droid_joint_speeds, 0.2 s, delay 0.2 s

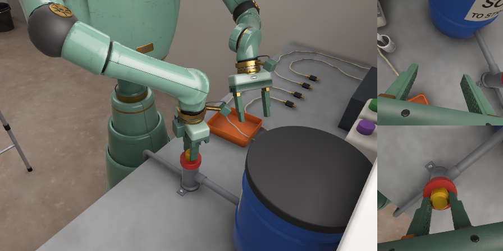R joints 80 12 -113 74 -116 74 -32, 468 -64 142, 0 0 -100, 98 -22 0, 29. L joints 33 32 -49 105 51 -85 -122, 498 140 189, 52 -19 -83, -32 -95 1, 70. Torso joints 462. Base. Camera 897 -400 714, -60 46 -66, 60 80 1

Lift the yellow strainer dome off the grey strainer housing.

[-0.03, -0.02, 0.00, -0.04, 0.00, -0.01, -0.01, 0.43, 0.00, 0.00, 0.00, -0.01, 0.00, 0.00, 0.00, 0.36, 0.000, 0.000, 0.000, 0.00]
